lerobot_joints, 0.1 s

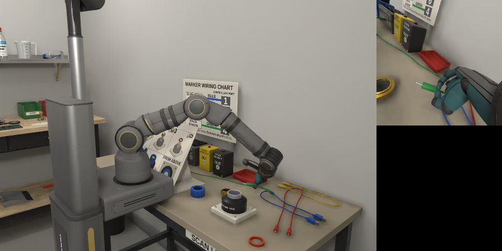R joints 43 58 -9 73 57 68 -93, 466 -254 39, -10 36 -93, 93 36 4, 0, tips 14 31 89, 17 44 91, 6 36 54. Torso joints 596. Base. Camera -471 -930 531, 64 74 -21, 76 -65 0
{"j1.pos": 42.7, "j2.pos": 57.7, "j3.pos": -8.6, "j4.pos": 72.9, "j5.pos": 57.0, "j6.pos": 68.3, "j7.pos": -93.4, "grip.pos": 0, "thumb_x.pos": 13.5, "thumb_y.pos": 31.3, "thumb_z.pos": 89.5, "index_x.pos": 17.5, "index_y.pos": 44.5, "index_z.pos": 91.5, "middle_x.pos": 5.7, "middle_y.pos": 36.5, "middle_z.pos": 54.4, "t1.pos": 596.1, "forward.pos": 0.0, "left.pos": 0.0, "turn_left.pos": 0.0}

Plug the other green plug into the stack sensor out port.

{"j1.pos": 42.7, "j2.pos": 57.7, "j3.pos": -8.6, "j4.pos": 72.8, "j5.pos": 57.0, "j6.pos": 68.4, "j7.pos": -93.3, "grip.pos": 0, "thumb_x.pos": 16.0, "thumb_y.pos": 38.7, "thumb_z.pos": 85.7, "index_x.pos": 17.4, "index_y.pos": 35.7, "index_z.pos": 86.0, "middle_x.pos": 5.7, "middle_y.pos": 37.5, "middle_z.pos": 52.7, "t1.pos": 596.1, "forward.pos": 0.0, "left.pos": 0.0, "turn_left.pos": 0.0}
